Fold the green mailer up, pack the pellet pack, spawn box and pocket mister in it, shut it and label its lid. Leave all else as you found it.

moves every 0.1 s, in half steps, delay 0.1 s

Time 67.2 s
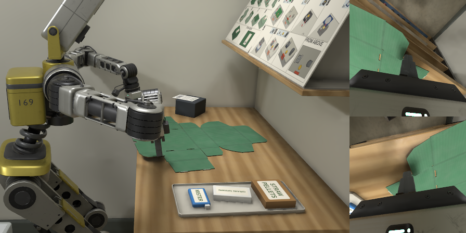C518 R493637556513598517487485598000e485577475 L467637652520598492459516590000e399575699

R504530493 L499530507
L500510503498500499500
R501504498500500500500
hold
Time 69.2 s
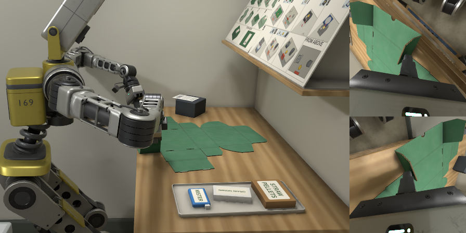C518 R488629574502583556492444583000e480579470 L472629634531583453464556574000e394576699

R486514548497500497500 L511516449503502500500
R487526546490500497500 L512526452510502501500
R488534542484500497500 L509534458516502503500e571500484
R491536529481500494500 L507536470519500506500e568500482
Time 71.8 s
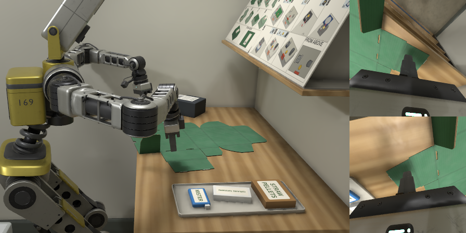C518 R508629550513598517491484598000e482573472 L476629664520598492458517589000e399572699

R577524440483510496500 L537524589516490506500e531494495
R567528449483510496500 L533528578517492504500
R548532465485508496500 L526532556516492503500
R531532479490504497500 L516532534513494503500
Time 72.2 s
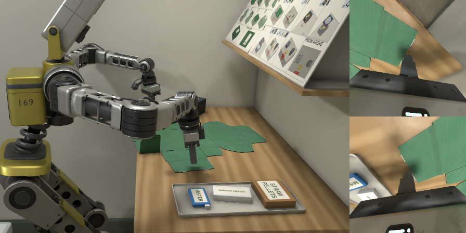C518 R524634538516599504498497600000e482574471 L484634683516599504451504587000e404572698

R515520492494502498500 L508520515
R504506498
L500500500
hold
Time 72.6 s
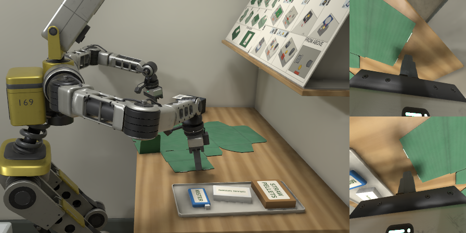C518 R527638536518598500499500600000e483575473 L485638686515598509450500586000e408573697

hold
R499508502 L500508497
R497518503 L501518496
R496522505 L501522496
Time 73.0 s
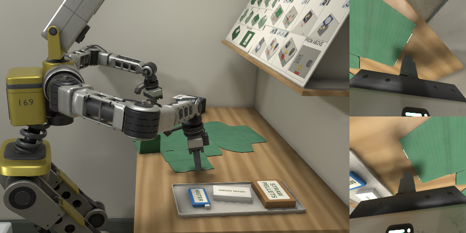C518 R526639536518598500499500600000e483575473 L485639686515598509450500586000e407573697

R496520505 L500520494
R496512507 L501510493
R497506510 L503506490
R494506513 L503506487
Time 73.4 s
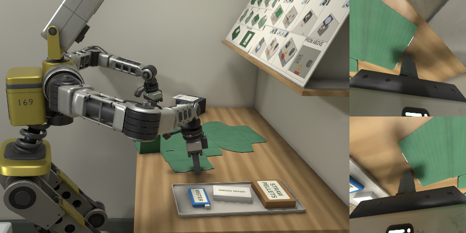C518 R526642537518598499500501600000e484576474 L485642685515598510449499586000e408574697

R494502516 L503502484
R496490515506500502500 L504490485494500500500
R498476509510500503500 L503476490488500498500
R497468510522500505500 L503466490480500493500
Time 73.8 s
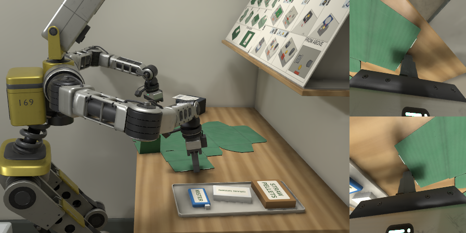C518 R525641539517599501500499600000e484576474 L486641683515599508449501586000e409574697

R496468515532500509500 L503468487468500491500
R494468519536498510500 L506470481464502490500
R495470525538498508500 L507472477462502489500
R493472530539500510500 L507472470462500489500
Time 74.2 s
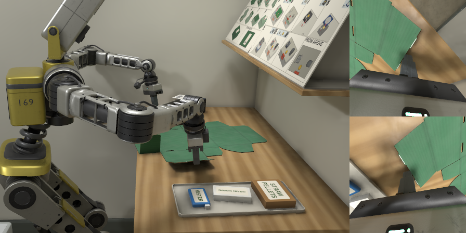C518 R525634541511597522500478597000e480576469 L486634681521597486450523584000e404574698

R489472538536500510500 L511474462464500490500
R489474541529498509500 L512476458470502493500
R492476535522498505500 L510478467478500495500
R498478509507500501500e498488496 L502476491494500498500
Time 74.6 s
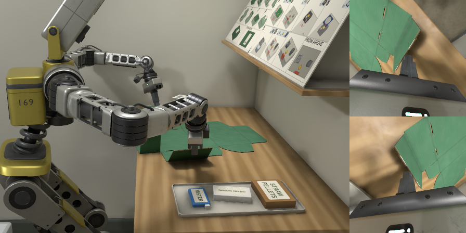C518 R523628547505590544502456590000e477576466 L488628674527589464453545576000e401575699

R504480483491500498500 L496480517509500502500e499486502
R509482471483500496500 L493484530517500504500
R509488468483500496500 L491488532517500504500
R504496480490500497500 L493494520510500503500
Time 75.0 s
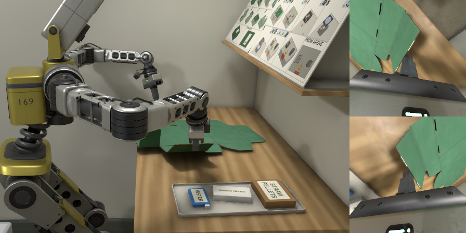C518 R524624544507592538501462592000e476573465 L487624678526592470452539579000e401572699

R502498494 L498498509
hold
hold
R500500500
R503500503 L505500497501500498500
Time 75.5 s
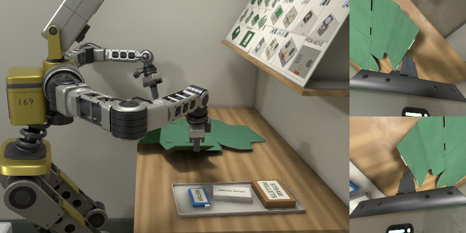C518 R524623542508593536501464593000e476572465 L487623680525593473451536580000e401572699

R522504524492500494500 L530504489510500498500
R541510548485500487500 L561510481518502497500
R560520569480498483500 L586518473527502496500
R569526579476500479500 L599524466532500493500
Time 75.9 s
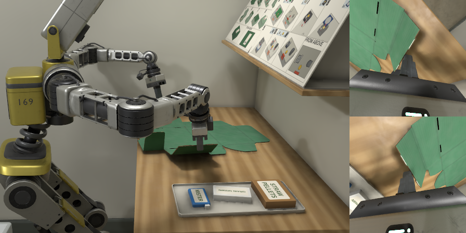C518 R529624547512595530499470595000e482572471 L493624678526594480452531582000e408572697

R566538580473502480500 L596538464534498494500
R557546572471504481500 L585548467534496497500e597500451
R537552552473506485500 L560552475530494502500e576500454
R525568532475506492500 L538568483525494505500
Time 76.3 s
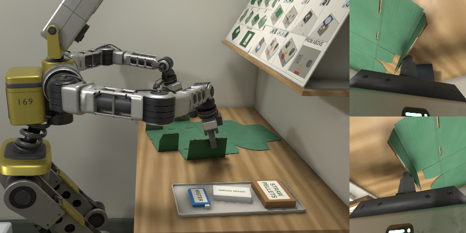C518 R543629564527596512497488599000e495572494 L513629671530595504452512587000e429571689

R517568517483502499500 L522562492515496504500
hold
R496502502 L497500500
hold
